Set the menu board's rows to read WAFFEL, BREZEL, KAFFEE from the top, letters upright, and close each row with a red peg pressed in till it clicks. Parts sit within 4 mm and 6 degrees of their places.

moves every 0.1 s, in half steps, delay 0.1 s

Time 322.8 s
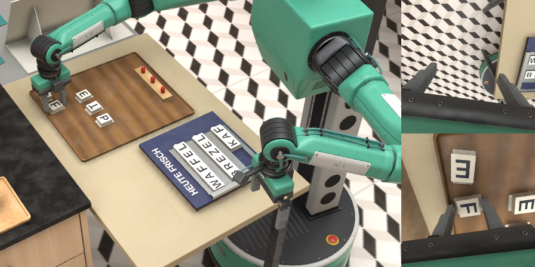C544 R399855638500600499577500564049e461801709 L548799493500600500460500592110e638769500

R502498502
hold
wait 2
R502472502
R504448503500498500500
R518446499500486500500
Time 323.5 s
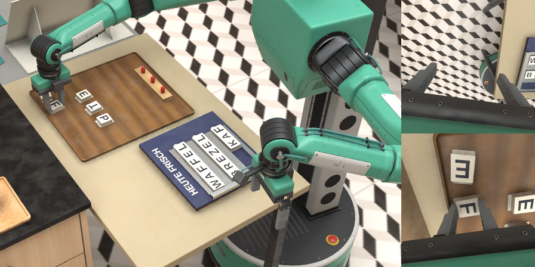C544 R399851638500600499577500564037e460799710 L548799493500600500460500592110e638769500

R543464497500470500500
R579478491500442500500
R612490486500418500500
R631496483500408500500
R635498484498404498500
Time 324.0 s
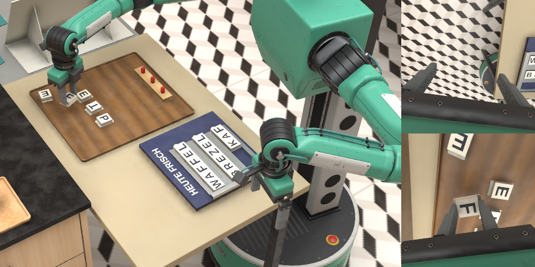C544 R418845635499600500538501592037e461799720 L548798493500600500460500592110e638769500

R635500484498404498500
R633500484500404498500
R633500482500402498500
R631500481500404498500
R633500484500404498500
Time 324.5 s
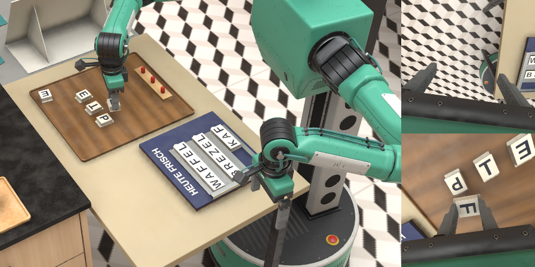C544 R453844630499600499453501588037e462801723 L548799493500600500460500592110e638769500

R633498484500404498500
R633498482500404500500
R633498482500404500500
R633498482500404498500
R633500484500404498500
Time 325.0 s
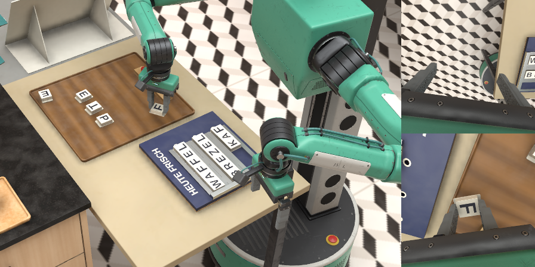C544 R487844625499600499402499520037e461802712 L548799493500600500460500592110e638769500

R631500483498404498500
R624502484498408498500e505498420
R595510488500430500500
R560518494500458500500
R529514499498480498500
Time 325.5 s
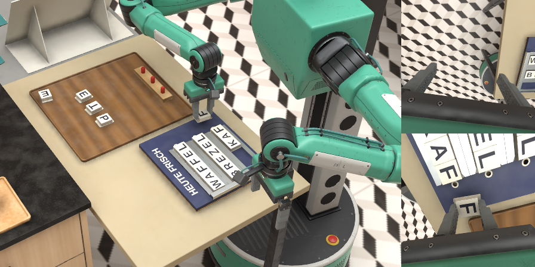C544 R517846621500600500415499447037e462802695 L548799493500600500460500592110e637769500

hold
hold
hold
R502508500
R502518498
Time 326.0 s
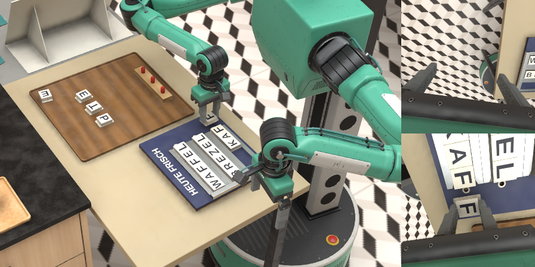C544 R519848621501600499418500443037e463803695 L548798493500600500460500592110e637769500

R505518495
R508510491
R513504484
R520502477
R523500469
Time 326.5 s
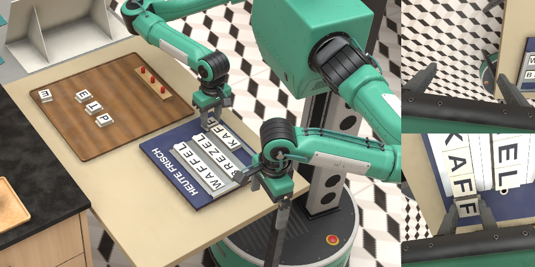C544 R521851617501600499418500443037e464805690 L548798493500600500460500592110e637769500

R526500466
R521498473
R513498482500500500512
hold
hold
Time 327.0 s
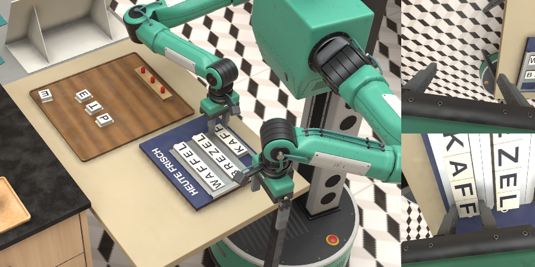C544 R526851610501600500418500443049e467806682 L548799493500600500460500592110e637769500

R502498502
hold
hold
hold
R502484502
R497472504500502502500
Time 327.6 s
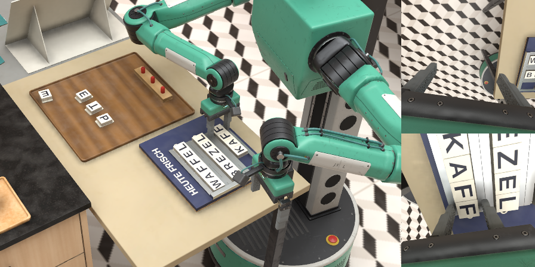C544 R526850610501600500418500443049e466805681 L548799493500600500460500592110e637769500

R485476508500514502500
R465486516500530500500
R432494529500558500500
R402498542500582500500
R386498548500594500500
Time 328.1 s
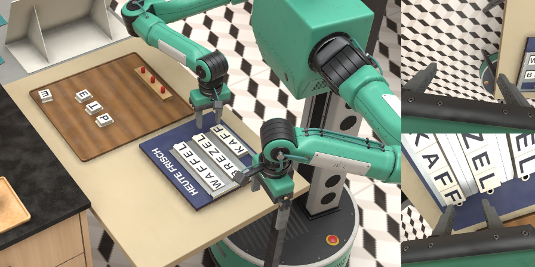C544 R512847615500600499402500479049e463804694 L548799493500600500460500592110e637769500

R385498548500596500500
R387500546500596500500
R387500546500596500500
R385500546500596500500
R387498546500594500500
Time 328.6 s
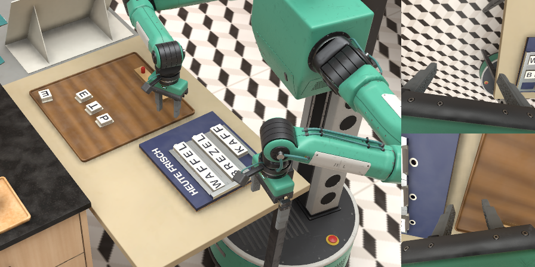C544 R481847627501600499423501563049e462805718 L548798493500600500460500592110e638769500

R387498546502594500500
R386498548502596500500
R385500547502596502500
R385500546500596502500
R387498546500596500500
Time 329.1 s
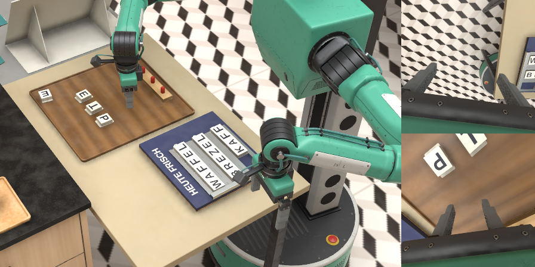C544 R451847639501600499500501600049e464804731 L548798493500600500460500592110e638769500

R386498548500596500500
R387500546502594502500
R389502544502590502500
R417506533500568500500
R448508522500544502500
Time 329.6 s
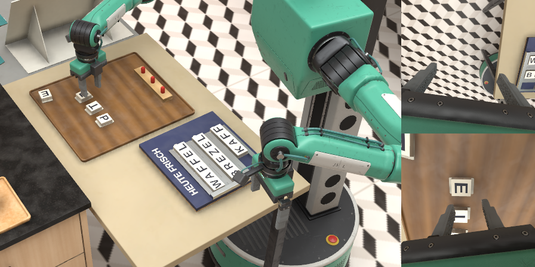C544 R422848651501600499572500569049e464804734 L548799493500600500460500592110e638769500

R478506510502520502500
R495502505
R502500502500500500500
hold
R502500502
R504514503
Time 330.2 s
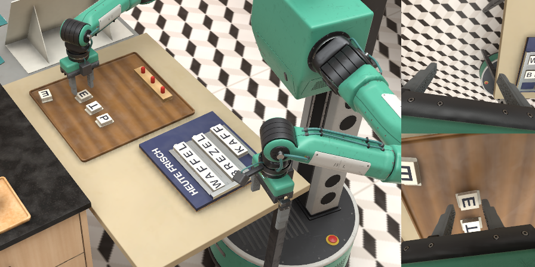C544 R419849652501600500578500562049e464804733 L548798493500600500460500592110e638769500

R504528503
R504532503
R502522500
R502510502
R502502502
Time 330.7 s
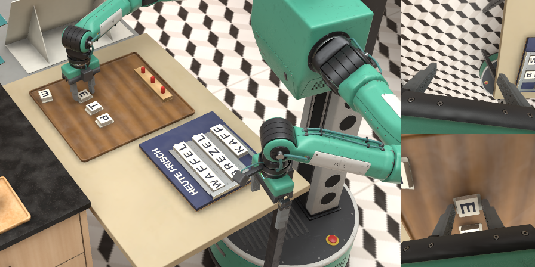C544 R420855652501600500578500562049e465806733 L548799493500600500460500592110e638769500

hold
R500498502500500502479
hold
R502498502
hold
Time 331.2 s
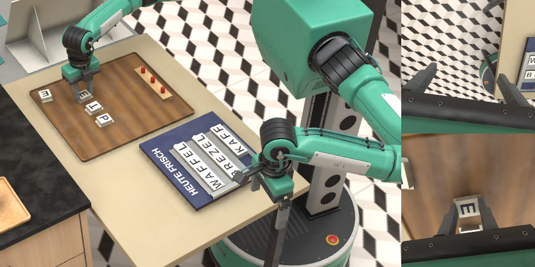C544 R420855652500600500578500562037e465806734 L548799493500600500460500592110e638769500

hold
hold
R500474502
R504450501498498500500
R517446497498486500500
R534460492500470500500
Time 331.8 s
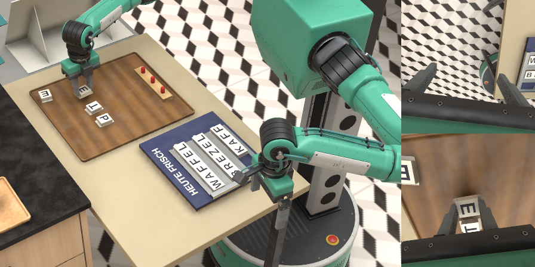C544 R421848651500600499575501566037e465804734 L548798493500600500460500592110e638769500

R566478483500442500500
R594488473500418500500
R609496470500406500500
R611498468500404498500
R611498468500404498500
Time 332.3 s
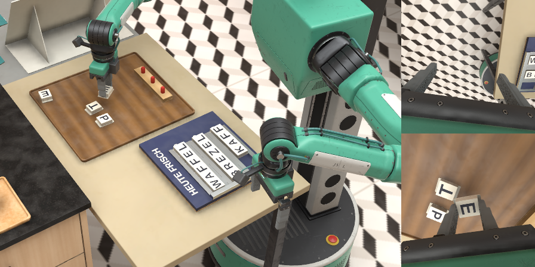C544 R444845644500600499514501599037e465803735 L548798493500600500460500592110e638769500

R609498468500404498500
R609498468498404500500
R611500468498404500500e493500466
R611498468500404500500e491496458
R609498470500404500500
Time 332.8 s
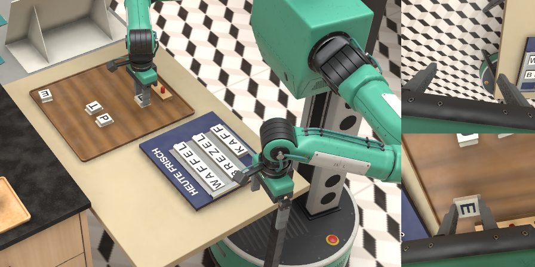C544 R476844634499600499426500567037e463803727 L548798493500600500460500592110e638769500

R609498470500404498500
R609498470500406498500
R609498468498406500500
R607498467498406500500
R607500469500404500500
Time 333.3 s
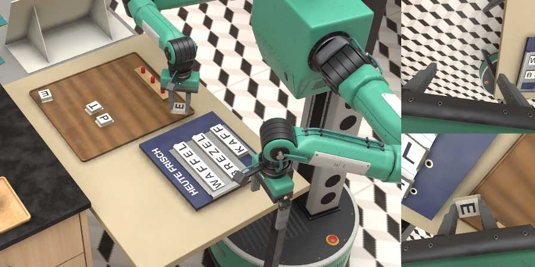C544 R502845626500600499400500494037e462804709 L548799493500600500460500592110e638769500

R604504471500408500500
R579512479498432500500
R549516488498458498500
R523512498500480498500
hold
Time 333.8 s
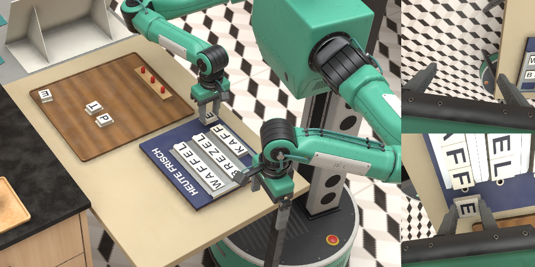C544 R519848621500600500418500443037e463805694 L548799493500600500460500592110e637769500

hold
hold
R502510500
R502522498
R503520494
R508512491
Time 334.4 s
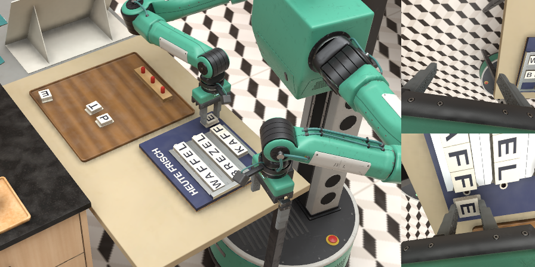C544 R519851620500600500418500443037e464807694 L548799493500600500460500592110e637769500

R513504484
R518500477
R524500467
R526500466
R523500473
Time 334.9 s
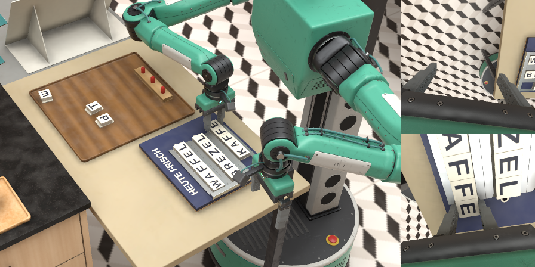C544 R524852613500600500418500443037e466808684 L548799493500600500460500592110e637769500

R515500484498500500512
hold
R502498500
hold
hold
